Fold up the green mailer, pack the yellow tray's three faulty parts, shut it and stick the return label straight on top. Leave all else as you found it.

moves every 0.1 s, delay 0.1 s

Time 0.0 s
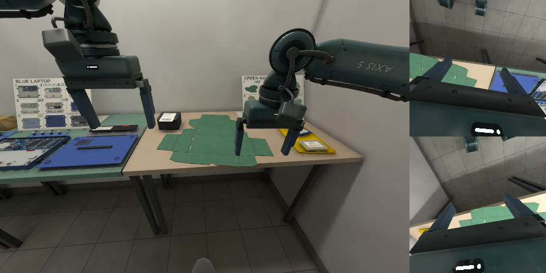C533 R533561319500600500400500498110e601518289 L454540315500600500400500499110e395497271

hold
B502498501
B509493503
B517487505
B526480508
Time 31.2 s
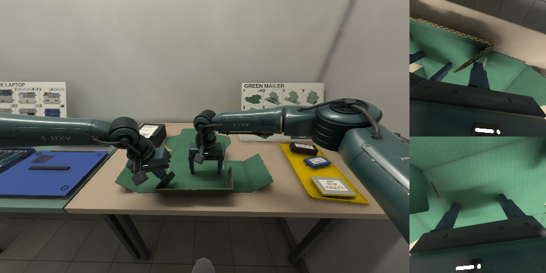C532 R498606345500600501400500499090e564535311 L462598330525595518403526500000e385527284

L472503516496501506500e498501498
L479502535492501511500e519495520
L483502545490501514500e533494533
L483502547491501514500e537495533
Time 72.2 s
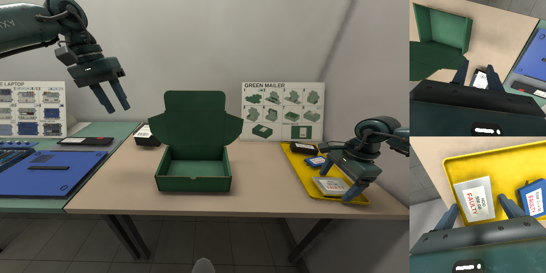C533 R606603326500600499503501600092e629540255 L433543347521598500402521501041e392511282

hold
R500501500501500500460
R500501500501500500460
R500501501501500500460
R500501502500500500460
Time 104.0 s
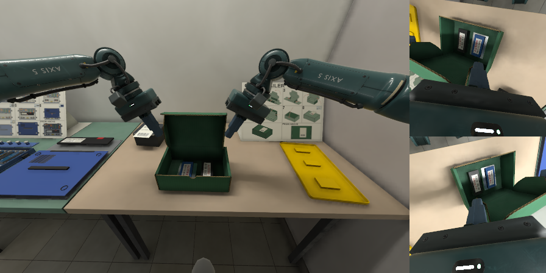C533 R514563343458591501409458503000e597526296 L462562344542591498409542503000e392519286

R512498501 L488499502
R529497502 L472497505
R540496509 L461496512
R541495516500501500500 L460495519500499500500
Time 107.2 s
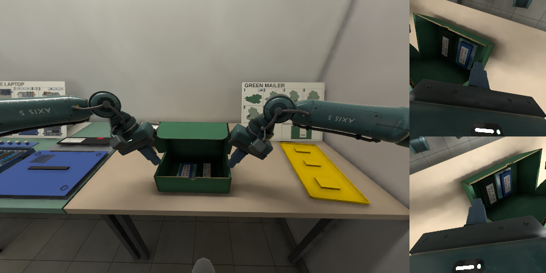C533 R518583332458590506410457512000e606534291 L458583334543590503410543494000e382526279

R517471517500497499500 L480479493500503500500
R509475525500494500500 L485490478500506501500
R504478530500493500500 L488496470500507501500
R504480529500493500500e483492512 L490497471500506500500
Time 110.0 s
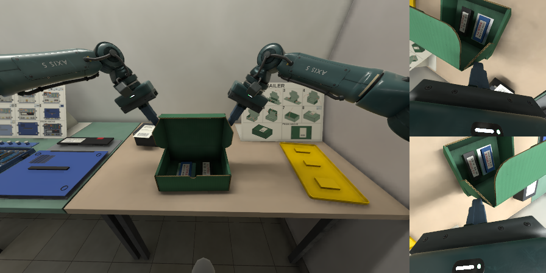C533 R518560357458591505410458510000e590526300 L457559356541591506410542488000e396518289

R495503491 L506502491
R498505486 L503505485
R498507482 L503507481
R498505486 L503505486499500499500
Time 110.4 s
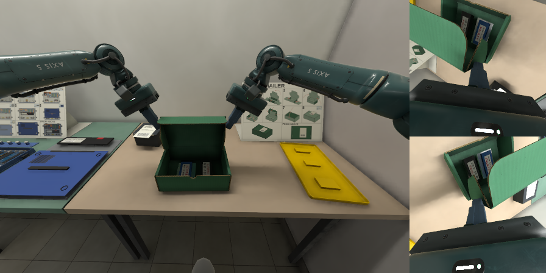C533 R517561353458591505410458510000e592526299 L458561351541591506410542488000e394518287

hold
hold
hold
R498506490e505498496 L502506490
R498512481 L502512481
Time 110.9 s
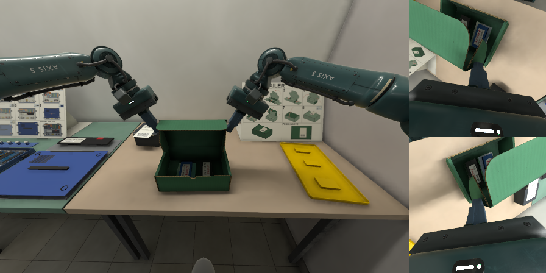C533 R517562351458591505410458510000e594526298 L459562349542591506410542488000e392518285

R498519475 L503519476e487503488
R498522475 L502522476
R498526477 L502526477
R498529480 L502529480
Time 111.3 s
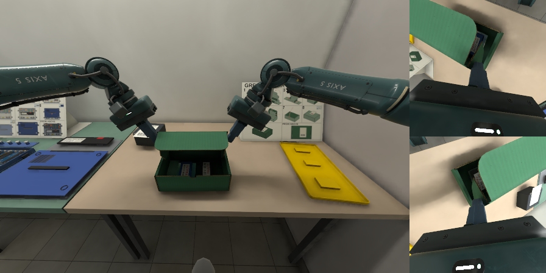C533 R517568342458591505410458510000e600527294 L459568340542591506410542488000e386519281

R499532484 L501532484
R499530488 L501531488
R501519493 L499519493
R504505498 L496504498
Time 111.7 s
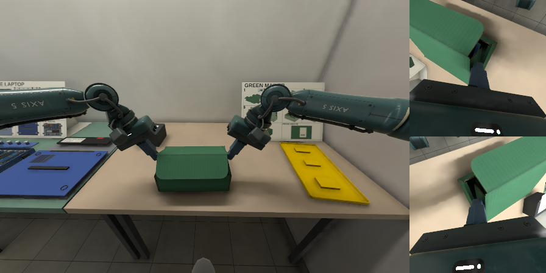C533 R517580335458591505410458510000e604532293 L459580334542591506410542488000e382524279

R512489503 L488488503500500500500
R519478508500499500500 L481479504e495495491
R516475517500496500500 L481483492500503500500e490497485
R508478525500493500500 L486493476500507500500e487502482
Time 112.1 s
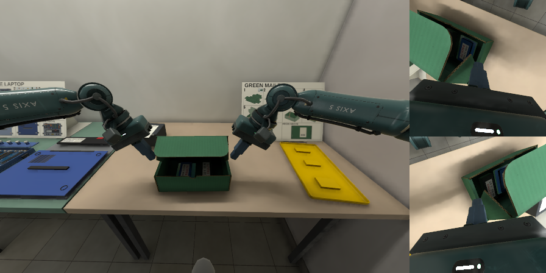C533 R521577336458590504410457509000e606532290 L454577334542591506410542488000e380524276

R502480529500492500500 L489499468500509500500
R502481528500493500500 L490499469500508500500
R501488517500495500500 L494499481499505500500
R501496506 L498500493
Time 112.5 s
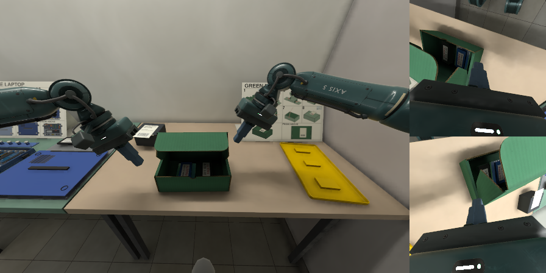C533 R524569348457590500410457500000e600530295 L449575323543590502410543498000e374527268

hold
hold
R487494513 L507498485500500503500
R473490523500500501500e469492517 L514496470500500505500
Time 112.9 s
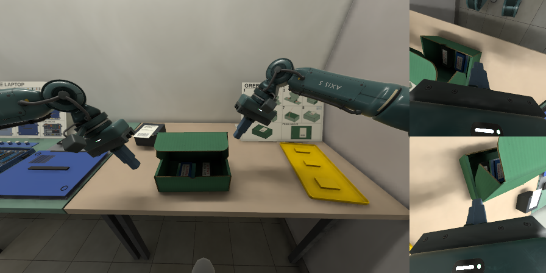C533 R524568349457590499410457498000e599530296 L449575321543590500410543499000e374527267

R459493518500500504500e466494518 L521495466500500507500
R454499508500501506500 L525494471500500507500
R453504502500501507500 L533493483500500506500e521475518
R453505499500500507500 L537492494500500505500e530471525
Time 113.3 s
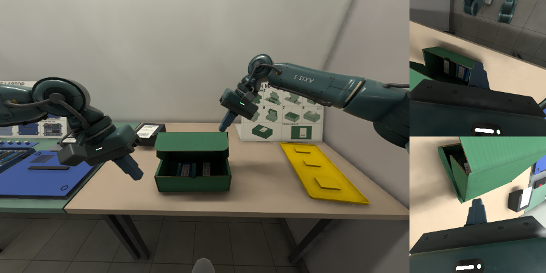C533 R509565356453588499412453499000e586528303 L457573309534594501406534499000e376522267

R457509495500500506500 L540492501500500505500e536472529
R465514490500500504500 L540492504500500505500e539475528
R479519485 L540492505500500505500e541478526
R491520482501500501500 L538494508500500504500e540482523
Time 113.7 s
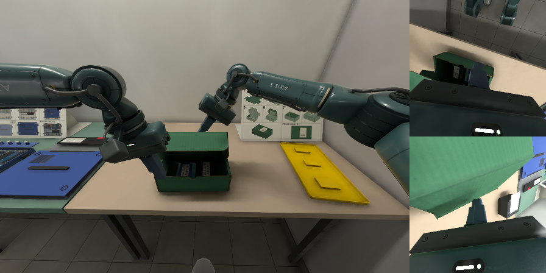C533 R491569354446584499416446499000e578531306 L473569308527596501404527499000e390510278

R498514488 L525506521e530495521
R500506495 L510518533
L500521532500500500500
L499517525
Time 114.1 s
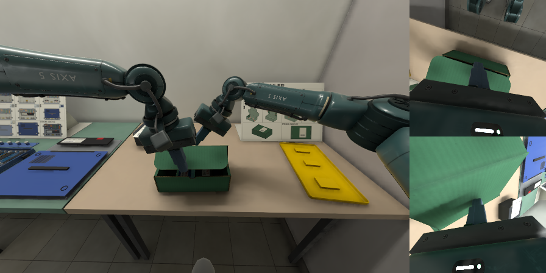C533 R489574349446584500416446499000e581533306 L484572316523597500403523499000e403508288

L500511522
R500502499 L500509520
R500506497 L500511510
R500512494 L499514500
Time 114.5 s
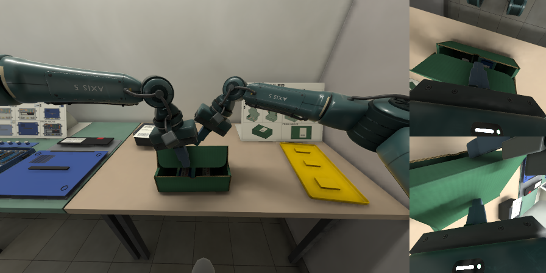C533 R489575349446584500416446499000e581533306 L484577326522597500403522499000e406512292

R500515493 L499515495
R500516494 L499515494e499501500
R500513496 L499509497
hold
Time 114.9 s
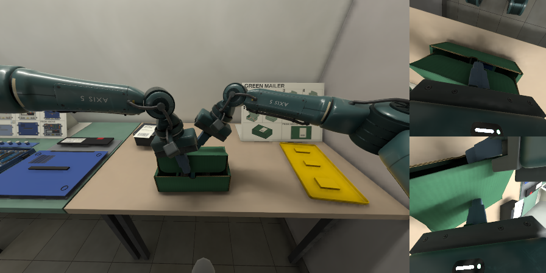C533 R489578347445584500416445499000e582535306 L484584324522597500403522499000e405514293

hold
L500498502
R500508498 L495495499501498498526
R500512497 L486488494502495496500
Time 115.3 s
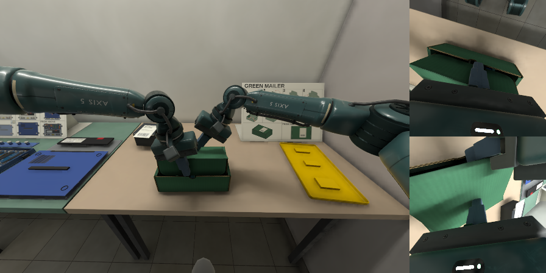C533 R489579346445583500417445498000e583535306 L484584324522597500403522499000e405514293

R500515497499500499500 L480484505504488492500
R500515498 L481484529507479488500
R501518497 L480486549510473485500e475506482
R501526492 L475485559512470484500e476506481
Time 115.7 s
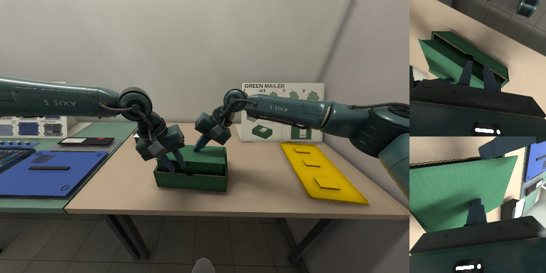C533 R489580348443582503418443499000e583536306 L477580327533594510408534481024e395515287

R501532486 L467485561513468484500e476507480
R501537484 L459484559514467485500
R500534488 L454484548514467487500
L450498531510468489500
